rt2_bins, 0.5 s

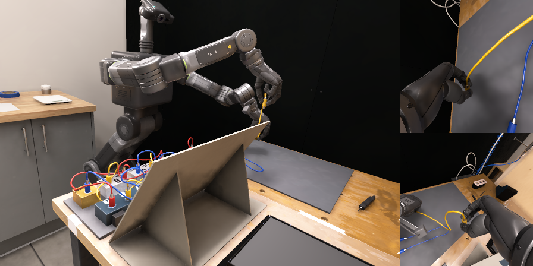R 626 -87 1152, -7 22 -97, 95 32 1, 7, tips 15 34 124, 23 56 125, 6 56 125, -10 43 56, -22 42 50. L 569 129 943, -15 22 -96, -93 -35 6, 6, tips 15 -35 124, 23 -54 125, 7 -58 125, -10 -40 58, -21 -40 52. Base. Camera 818 -949 1292, -43 84 -32, 87 48 8

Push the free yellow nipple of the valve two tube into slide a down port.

0 88 82 93 148 135 127 255 128 128 128 128 128 128 128 128 128 128 128 128 128 128 128 129 75 145 126 96 65 255 128 128 128 128 128 128 128 128 128 128 127 127 128 128 128 128 128 128
